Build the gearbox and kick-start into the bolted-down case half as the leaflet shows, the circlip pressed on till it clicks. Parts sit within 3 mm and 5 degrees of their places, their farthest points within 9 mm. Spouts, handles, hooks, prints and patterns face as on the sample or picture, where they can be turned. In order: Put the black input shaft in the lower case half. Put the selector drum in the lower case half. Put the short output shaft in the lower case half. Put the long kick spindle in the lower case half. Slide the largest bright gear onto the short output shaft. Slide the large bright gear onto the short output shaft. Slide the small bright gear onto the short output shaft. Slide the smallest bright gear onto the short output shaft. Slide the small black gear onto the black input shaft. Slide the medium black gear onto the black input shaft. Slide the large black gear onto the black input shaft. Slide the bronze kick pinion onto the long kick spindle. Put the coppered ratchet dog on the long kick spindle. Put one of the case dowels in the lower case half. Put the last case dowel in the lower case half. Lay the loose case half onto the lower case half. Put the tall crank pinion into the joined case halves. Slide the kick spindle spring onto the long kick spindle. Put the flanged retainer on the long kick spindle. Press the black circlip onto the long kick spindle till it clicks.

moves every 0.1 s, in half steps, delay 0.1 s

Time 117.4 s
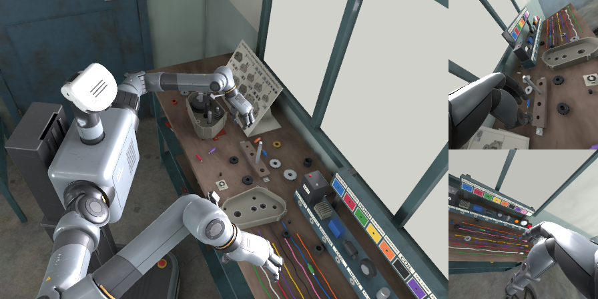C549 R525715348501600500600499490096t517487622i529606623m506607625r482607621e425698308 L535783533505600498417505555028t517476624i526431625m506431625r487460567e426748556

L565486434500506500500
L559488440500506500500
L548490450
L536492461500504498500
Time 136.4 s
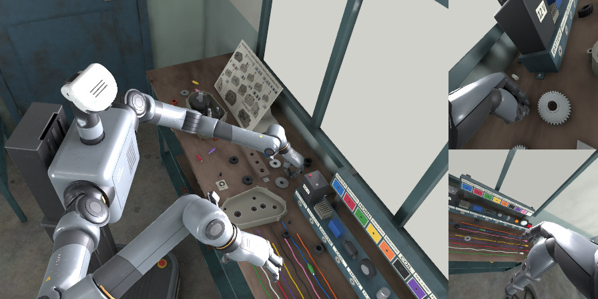C549 R524715348501600501600500490096t517487622i529606623m506607625r482607621e425698308 L589822501501600499404502529016t516470623i525439625m506436625r487460563e477764518

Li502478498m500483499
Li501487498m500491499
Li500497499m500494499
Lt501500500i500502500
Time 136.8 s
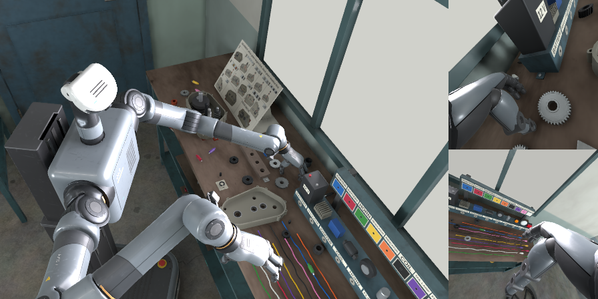C549 R525715348501600501600500490096t517487622i529606623m506607625r482607621e425698308 L589823501501600499404502529065t516493624i528410624m506413625r487460567e477764518

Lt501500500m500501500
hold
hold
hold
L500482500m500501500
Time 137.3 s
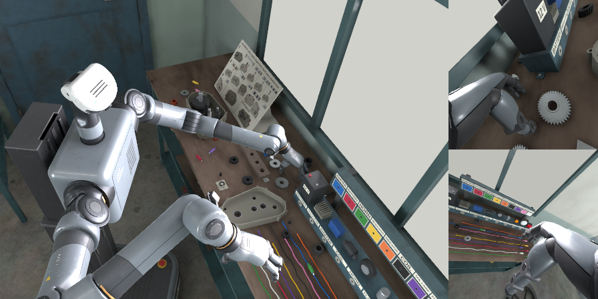C549 R525715348501600501600500490096t517487622i529606623m506607625r482607621e425698308 L589823501501600499404501529063t516493623i527413625m506413624r487460567e477764518

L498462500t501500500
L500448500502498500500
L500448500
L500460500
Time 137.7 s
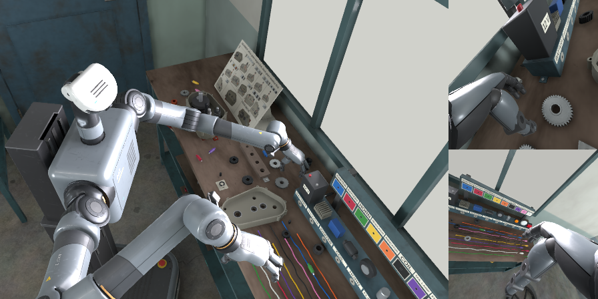C549 R525715348500600501600500490096t517487622i529606623m506607625r482607621e425698308 L588814501501600500404501528063t517493623i527413625m506414624r487460567e476763521

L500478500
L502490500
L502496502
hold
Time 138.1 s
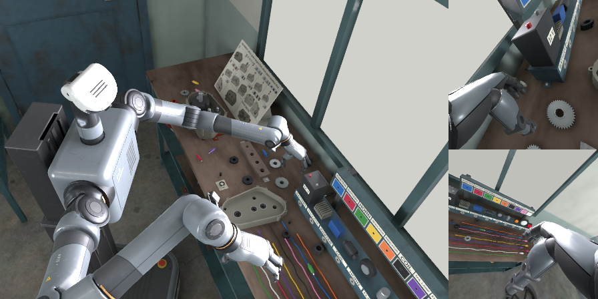C549 R525715348500600501600500490096t517487622i529606623m506607625r482607621e425698308 L589810501501600500404501528063t517493623i527413625m506414624r487460567e476762522

hold
hold
L482498484
L466496468
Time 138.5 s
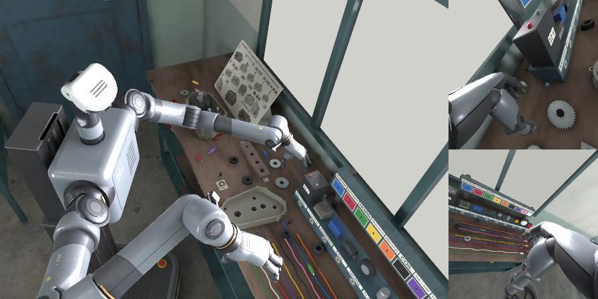C549 R525715348500600501600500490096t517487622i529606623m506607625r482607621e425698308 L587809500501600500404501528063t517493623i527413625m506414624r487460567e475763523

L459496461
L459494461500502500500
L468496470
L482500482
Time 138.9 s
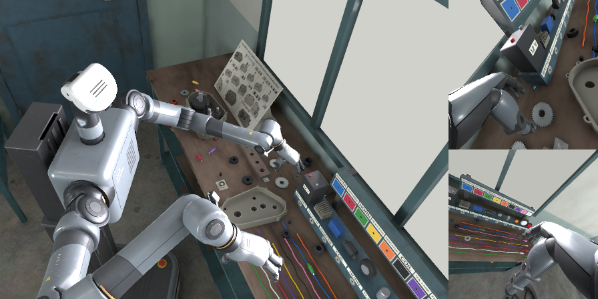C549 R524715348500600501600500490096t517487622i529606623m506607625r482607621e425698308 L579808492502600501404501529063t517493623i527413625m506414624r487460567e469767525

L491500491
hold
L500500500
hold
hold
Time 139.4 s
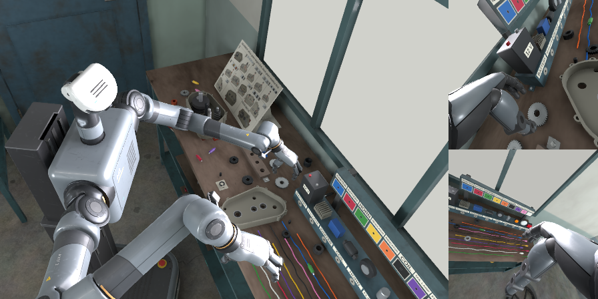C549 R525715348501600501600500490096t517487622i529606623m506607625r482607621e425698308 L578808491501600500404501529063t517493623i527413625m506414624r487460567e468768525

L500520498
L500540498
L500548500
L500544502
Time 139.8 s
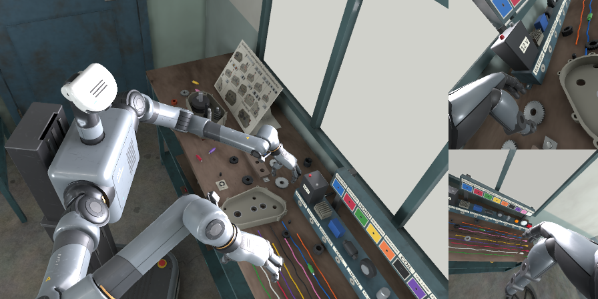C549 R525715348501600501600500490096t517487622i529606623m506607625r482607621e425698308 L578815490501600500404501529063t517493623i527413625m506414624r487460567e468769523

L500538500
L500528500
L500518500
L500514500
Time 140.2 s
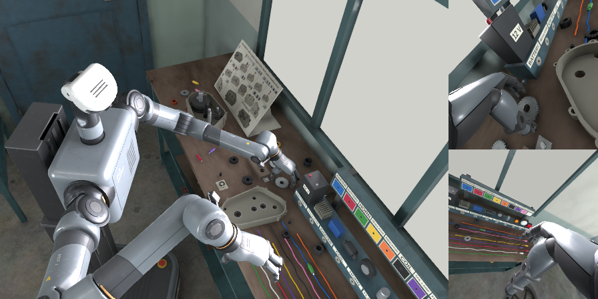C549 R525715348501600501600500490096t517487622i529606623m506607625r482607621e425698308 L578822491501600500404501529063t517493623i527413625m506414624r487460567e468771522

hold
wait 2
L500504500t500494500i499506500m500505500
hold
L498506500
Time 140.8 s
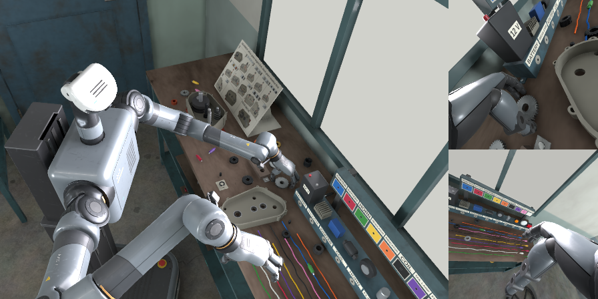C549 R524715348501600501600499490096t517487622i529606623m506607625r482607621e425698308 L578823490501600500404501529060t517493623i527416625m506415624r487460567e468771521

Lt500494500i500505500m500505500
L500508500i500505500m500505500
Lm500505500
Lt500494500i500505500m500505500
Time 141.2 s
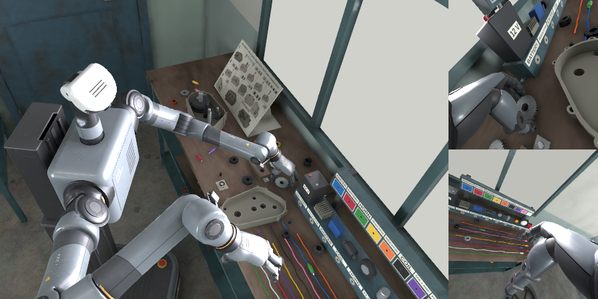C549 R524715348501600501600499490096t517487622i529606623m506607625r482607621e425698308 L578823490501600500404501529053t516491623i526421625m506422624r487460567e468771521

Li500505500m500505500
Lt500499500m500499500
Li500505500m500499500
Lt501494500i500502500m500502500
Lt501488500i500504500m500506499r500500497
L498508502500500500500t501483499i500505499m500507498
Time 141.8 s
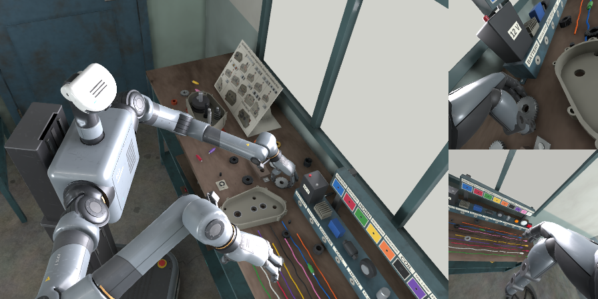C549 R524715348501600501600499490096t517487622i529606623m506607625r482607621e425698308 L578823490502600500404502529049t516490623i526424625m506425625r487460566e468771521

Li500506499r500500497
Li499507499m500507499r500500497
L500496502r500500497
L498474504
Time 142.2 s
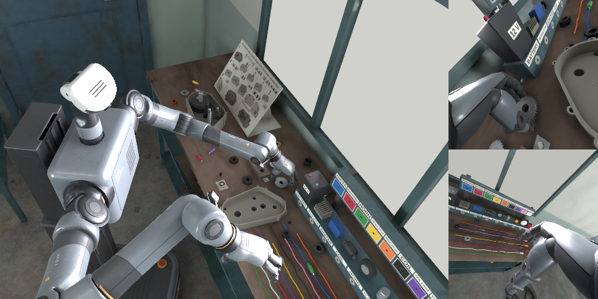C549 R524715348501600501600499490096t517487622i529606623m506607625r482607621e425698308 L578823490501600500404501529047t516489624i526424625m506425625r487460562e468771521

L486450516m500507498r500500497
L462436537
L442436557
L434448568r500499498
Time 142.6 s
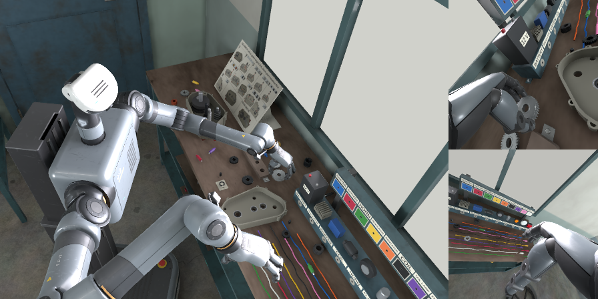C549 R525715348500600501600500490096t517487622i529606623m506607625r482607621e425699308 L571811498502600500404502529047t516489624i526424625m506425625r487460559e460769531

L432460571
L432462571
L432460571r500499498
L430460571
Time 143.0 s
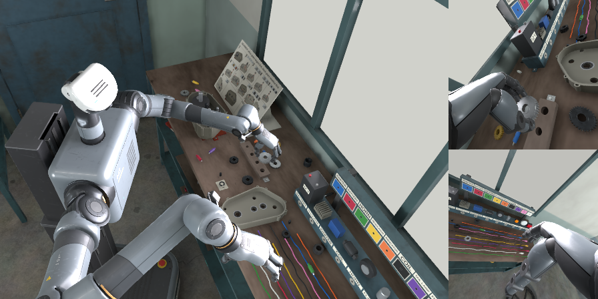C549 R525715348500600501600500490096t517487622i529606623m506607625r482607621e425698308 L556802513502600500404502529047t516489624i526424625m506425625r487458558e445765543

L430458573
L432460571
L430460573
L430460573
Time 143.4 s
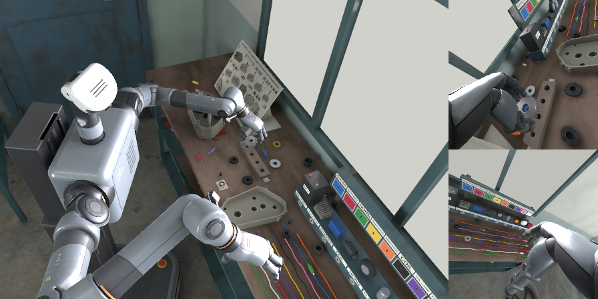C549 R525715348500600501600500490096t517487622i529606623m506607625r482607621e425698308 L540794529502600500404502529047t516489624i526424625m506425625r486458556e428758551

L432460571
L432462571
L430462573500498502500
L430460573
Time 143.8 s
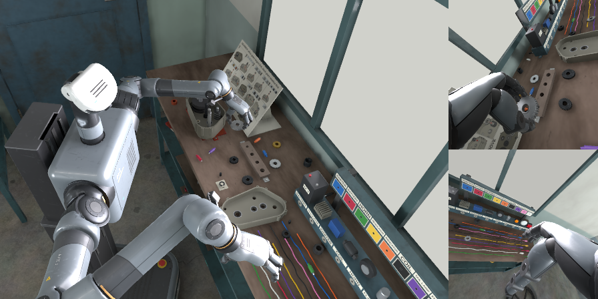C549 R525715348500600501600500490096t517487622i529606623m506607625r482607621e425698308 L525785545502600500404502529047t516489624i526424625m506425625r486458556e413753553

L430462573
L430464573
L430474575
L430494573
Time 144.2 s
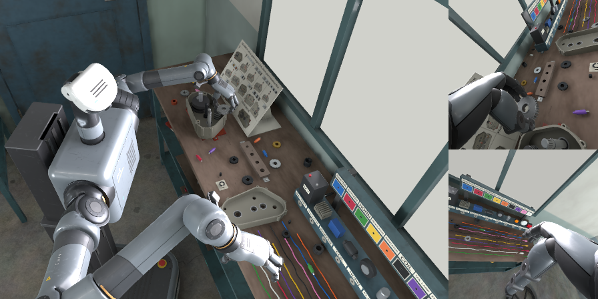C549 R525715348500600501600500490096t517487622i529606623m506607625r482607621e425698308 L510778560502600500404502528047t516489624i526424625m506425625r486458556e402752551

L441514562
L457528545
L471532530
L484524516
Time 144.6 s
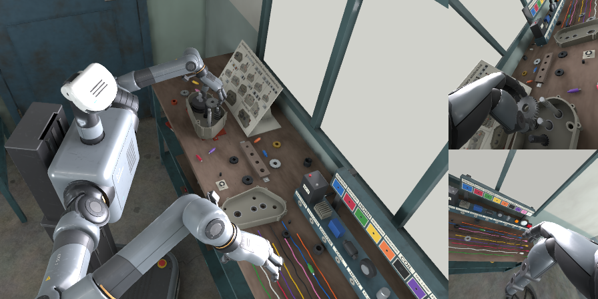C549 R524715348501600501600500490096t517487622i529606623m506607625r482607621e425698308 L500784571502600500404502528047t516489624i526424625m506425625r486458556e396754547

L493512507
L498504502
hold
L500498500
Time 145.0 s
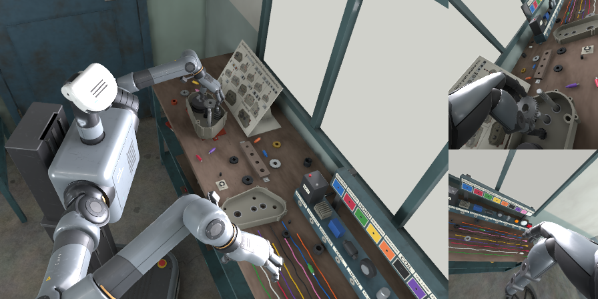C549 R525715348500600500600500490096t517487622i529606623m506607625r482607621e425698308 L499785572501600500404501528047t516489624i526424625m506425625r486458556e395754547

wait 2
L498518498
L496538497
L498546498
L498542500
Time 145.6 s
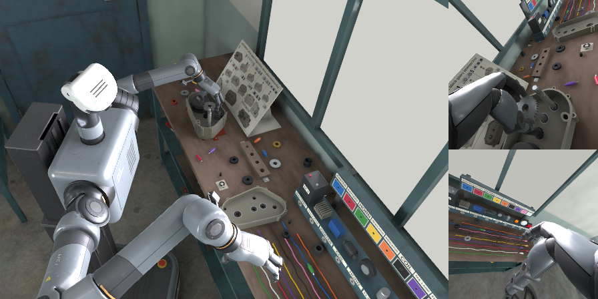C549 R525715348501600501600500490096t517487622i529606623m506607625r482607621e425698308 L498792572501600500404501528047t516489624i526424625m506425625r486458556e395756545

L498530500
L500516498
L500508500
L500506500
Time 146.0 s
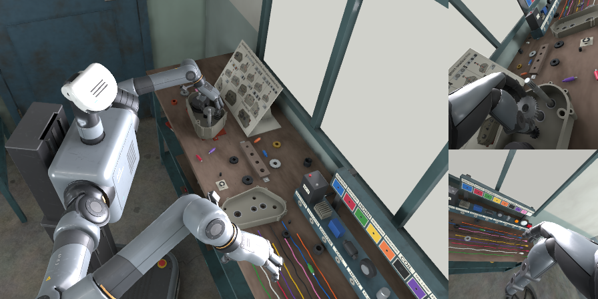C549 R525715348500600500600500490096t517487622i529606623m506607625r482607621e425698308 L498797572501600500404501528047t516489624i526424625m506425625r486458556e394757544

L500504500
hold
hold
hold
L498514498502504498500
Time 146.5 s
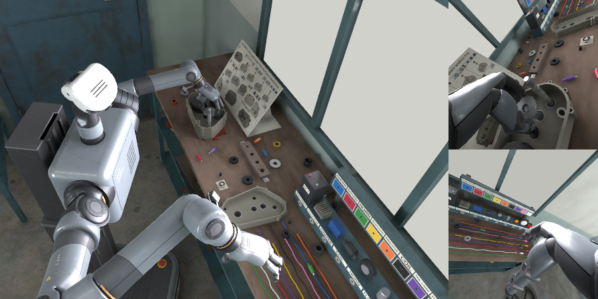C549 R525715348500600500600500490096t517487622i529606623m506607625r482607621e425698308 L498798572501600500404501528047t516489624i526424625m506425625r486458556e395758544

L498530498502506496500
L498540500501508494500
L498542500503510494500
L498540498503508496500
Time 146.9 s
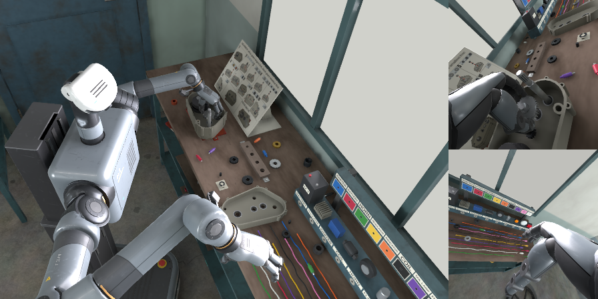C549 R525715348500600501600500490096t517487622i529606623m506607625r482607621e425698308 L498805572505600501406504533047t516489624i526424625m506425625r486458556e394760542

L500532498503506496500
L500524498502506496500
L498514500
L498506500
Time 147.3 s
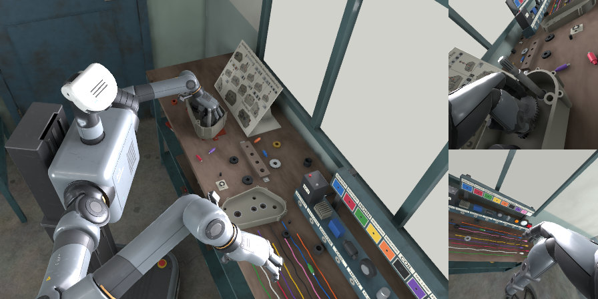C549 R525715348500600501600500490096t517487622i529606623m506607625r482607621e425698308 L498812572508600503408506538047t516489624i526424625m506425625r486458556e395762541

hold
hold
hold
L500500500t501492499i500503499m500503499
Lt501500500i500501500m500501500
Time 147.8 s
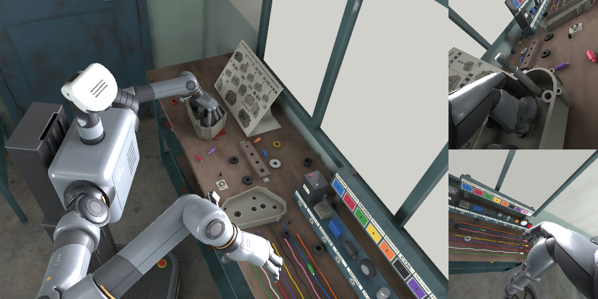C549 R525715348500600500600500490096t517487622i529606623m506607625r482607621e425698308 L498813572508600502408506538048t516489624i526424625m506425625r486458556e395763541

Lt500501500i500499500m500499500
Lt500502500i500498500m500498500
Lt500502500i500498500m500497500
Lt500503500i500497500m500496500
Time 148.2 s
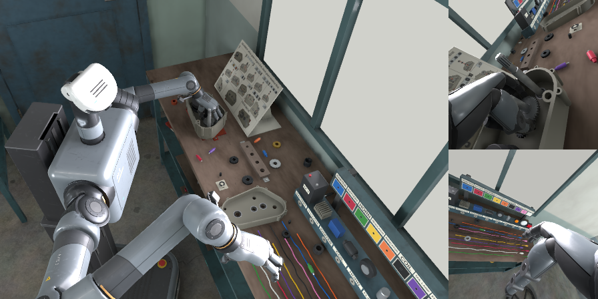C549 R525715348501600501600500490096t517487622i529606623m506607625r482607621e425698308 L498813572508600503408507538051t516491624i526422625m506423625r486458556e395763541

Li500497500m500496500
Lt499500500m500496500
Lt500499500
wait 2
Lm500498500
hold
L500496498
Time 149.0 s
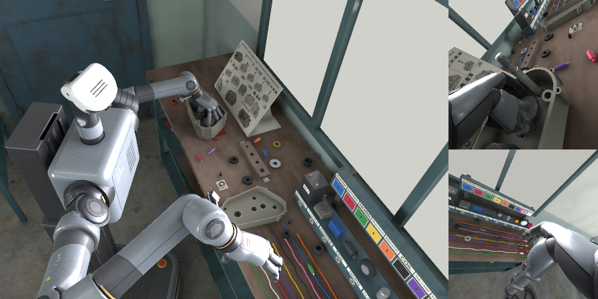C549 R524715348501600500600500490096t517487622i529606623m506607625r482607621e425698308 L498813572508600502408507538055t516492624i527419625m506420625r486458556e394763540

L500476498
L502452498
L506424497t500499500i500497500m500497500r500501503
L511406493i500498500m500498500r500501505
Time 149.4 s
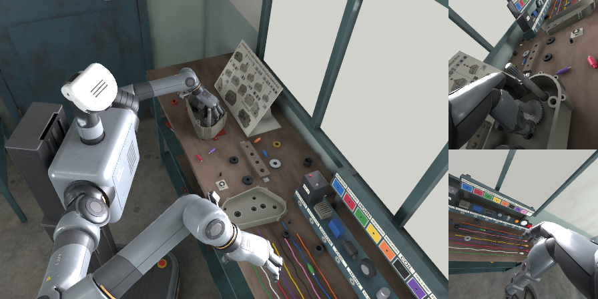C549 R525715348500600500600500490096t517487622i529606623m506607625r482607621e425698308 L499802571508600503408507538057t516492624i527419625m506418625r487458557e394760542

L524402481t500498500i500498500m500499500r500501505
L539410469r500501506
L556424461500498502500r500501505
L567444454r500501505
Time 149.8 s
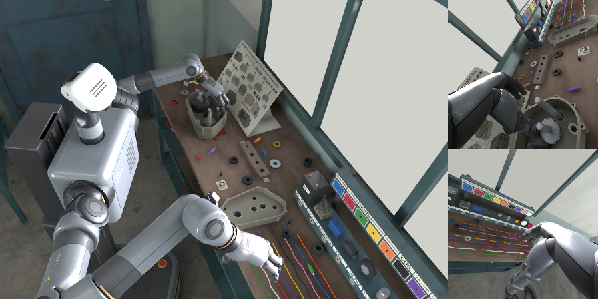C549 R524715348501600501600499490096t517487622i529606623m506607625r482607621e425698308 L506783565507600503407506537056t516490624i527417625m506417625r487460564e399755548

L576482444498498502500r500500503
L582518442498496502500
L580536442498496500500
L582540442498496500500e564500510
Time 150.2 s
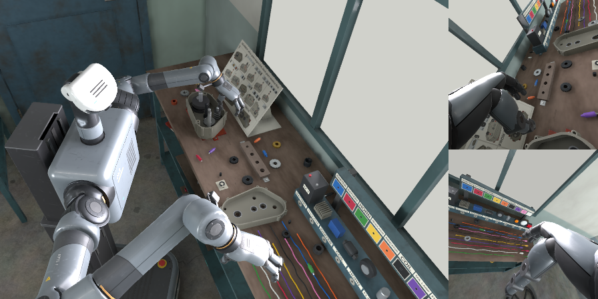C549 R525715348501600500600500490096t517487622i529606623m506607625r482607621e425698308 L524783552505600502406504535056t516490624i527417625m506417625r487460567e412754552

L582542442
L579544440500498500500
L579544440500496500500
L582544442498496500500
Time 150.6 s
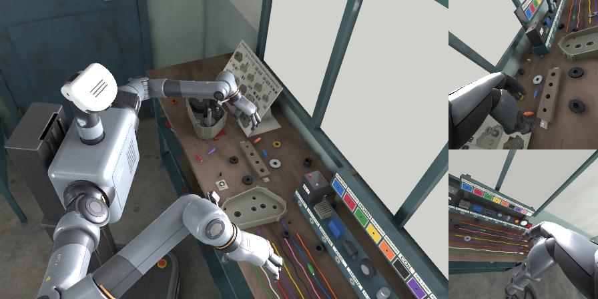C549 R525715348501600500600499490096t517487622i529606623m506607625r482607621e425698308 L541792539504600502405503533056t516490624i527417625m506417625r487460567e428755552

L582542442498498500500
L579542440500498500500
L581544438500496500500
L579542440
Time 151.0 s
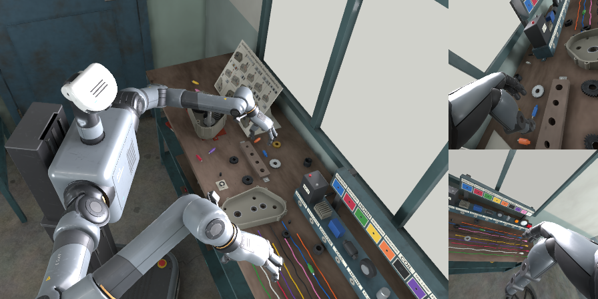C549 R525715348501600500600499490096t517487622i529606623m506607625r482607621e425698308 L559801527502600501405502530056t516490624i527417625m506417625r487460567e447760546

L568536449498498500500
L554530459
L535522472
L522514481
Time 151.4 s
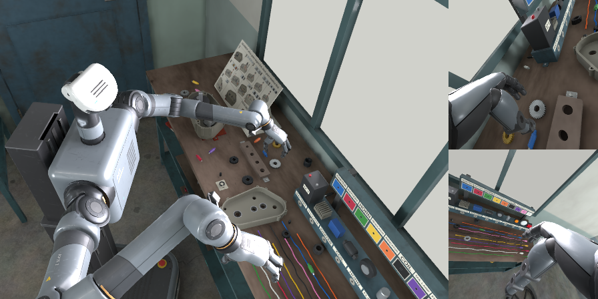C549 R525715348500600500600500490096t517487622i529606623m506607625r482607621e425698308 L572808518501600500404501529056t516490624i527417625m506417625r487460567e459763537

L511506491500498500500
hold
L500502500
hold
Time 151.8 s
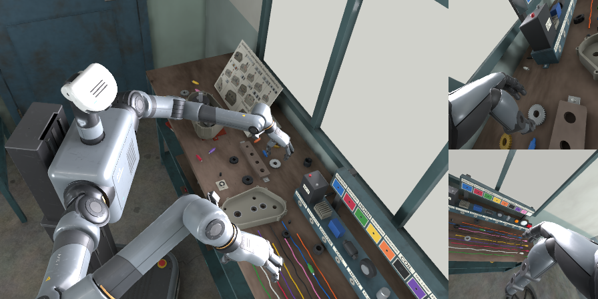C549 R525715348501600501600500490096t517487622i529606623m506607625r482607621e425698308 L573808516501600500404501528056t516490624i527417625m506417625r487460567e461764536

hold
hold
L498520502
L500540502
L500548502500502500500
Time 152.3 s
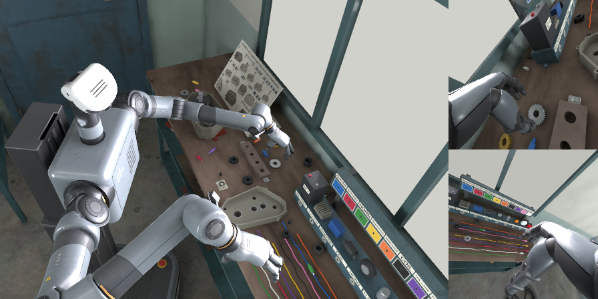C549 R524715348501600501600500490096t517487622i529606623m506607625r482607621e425698308 L573812517501600500404501528056t516490624i527417625m506417625r487460567e461765535

L500546500
L500538500
L500526500
L500518500
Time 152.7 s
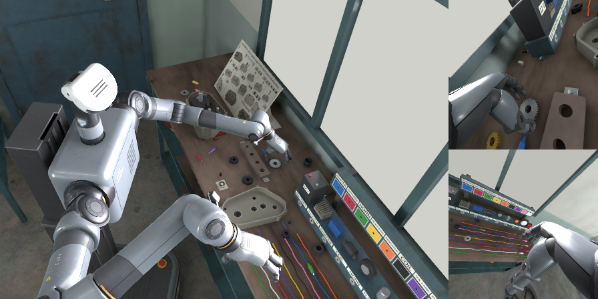C549 R525715348500600501600500490096t517487622i529606623m506607625r482607621e425698308 L573821517501600500404501529056t516490624i527417625m506417625r487460567e461767533

L500514500
hold
Lt501499500
hold
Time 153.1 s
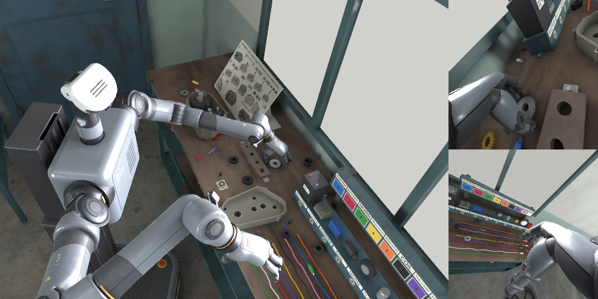C549 R524715348501600501600500490096t517487622i529606623m506607625r482607621e425698308 L573823517501600500404501529056t516490623i527417625m506417625r487460567e461767532

hold
L500504500t501495500i500505500m500505500
hold
L498506500m500505500
Lt500495500i500505500m500505500
L500508500t500495500i500505500m500505500
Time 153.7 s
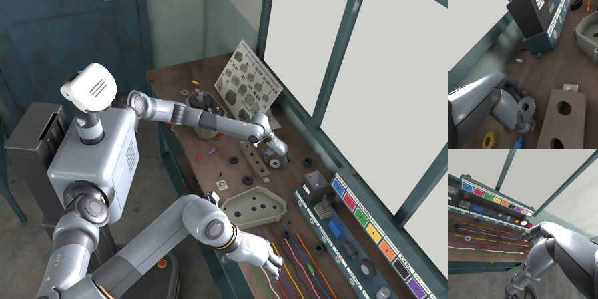C549 R524715348501600501600499490096t517487622i529606623m506607625r482607621e425698308 L573823517501600500404501529050t516488623i526422625m506421625r487460567e461767532

L500508500500500498500i500505500m500505500
Lt500495500i500505500m500505500
Lt501494500i500505500m500505500
Li499505500m500505500
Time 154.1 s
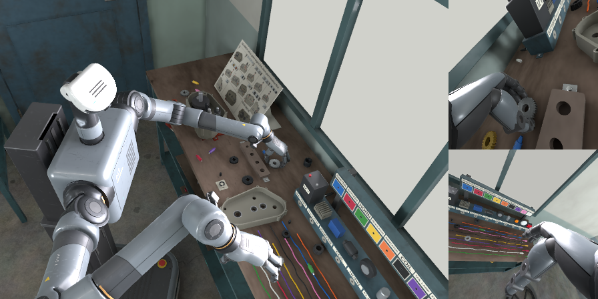C549 R524715348501600501600499490096t517487622i529606623m506607625r482607621e425698308 L573823517502600500404502529044t516488624i526427625m506428625r487460567e461767532

Lt501499500i500500499m500505500
Lt501494499i500502499m500501499
L500508502t501488499i500504499m500503498r500500497
Lt501483498i499507499m500504498
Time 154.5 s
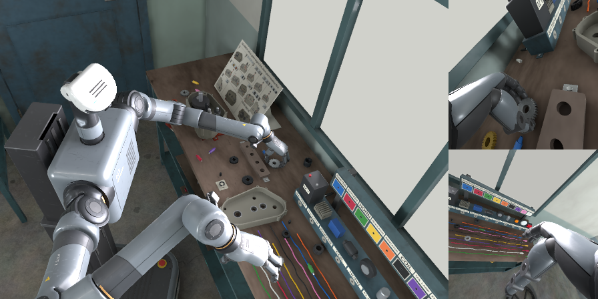C549 R524715348501600501600499490096t517487622i529606623m506607625r482607621e425698308 L573823517502600500404502529042t516489623i526429624m506430624r487460566e461767532

Lr500500497
Lm500505499r500500497
L500494500r500500497
L498472502r500500497
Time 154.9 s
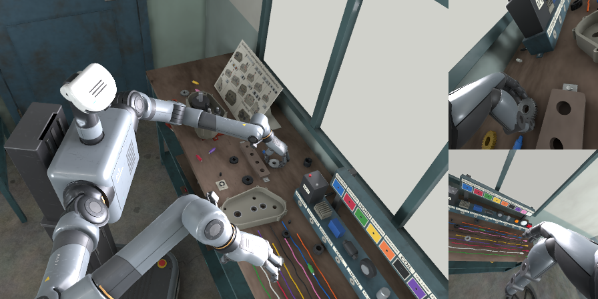C549 R524715348501600501600499490096t517487622i529606623m506607625r482607621e425698308 L573822517501600500404501529040t516487623i526429624m506430624r487460562e461767533

L486448514i499507499m500506498r500500497
L459432529500502500500t501489499i500505499m500505498
L437434544500504500500t501488499i500506499r500499497
L426444553500506500500t501487499i499507499m500506498
